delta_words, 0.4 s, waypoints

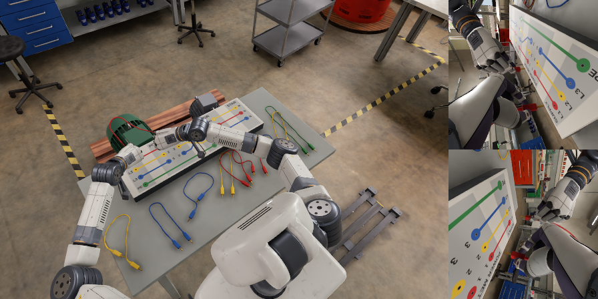R -250 915 703, -49 65 58, -80 -6 -60, 1, tips 17 36 124, 16 58 125, 7 45 63, -10 43 56, -22 42 51. L -355 910 623, -45 67 60, -81 -1 -59, 1, tips 14 -35 124, 17 -56 125, 7 -45 63, -10 -43 56, -22 -42 51. Base. Camera 1043, 2 81 59, 100 -2 0

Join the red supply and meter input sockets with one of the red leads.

R left 18 down 32 away 22 tipaway 3 tipleft 1 close 1t502520492i504480491m500500500r501499500l501499500 L left 18 down 34 away 22 tipaway 3 tipleft 2 close 1t506477490i503523489m500500501r500501500l500500500
